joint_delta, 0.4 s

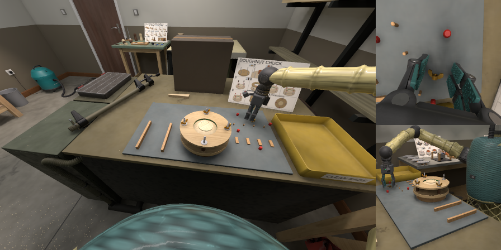R joints 124 47 51 101 -70 -73 161, 760 -285 47, 1 0 -100, 88 -47 0, 52. Torso joints 464. Camera 133 11 517, 72 10 -69, 13 -99 0

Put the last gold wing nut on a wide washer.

R487502500503489511506500
